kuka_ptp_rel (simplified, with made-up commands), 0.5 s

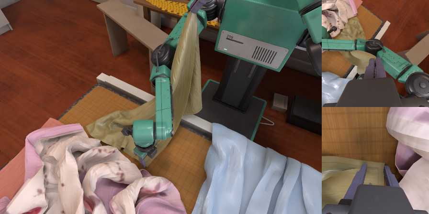R joints 54 18 -60 58 52 -85 -51, 564 -176 15, -1 0 -100, 99 -11 -1, 38. L joints 107 -2 -47 105 101 -100 67, 280 -177 501, 8 -49 -87, -76 -60 27, 3. Torso joints 442. Camera 801 29 766, -52 -32 -79, -52 85 0

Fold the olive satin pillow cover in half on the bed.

R: PTP_REL {A1 0.24, A2 -0.23, A3 -0.04, A4 -0.51, A5 0.07, A6 0.06, A7 -0.21}
L: GRIP(4.3)
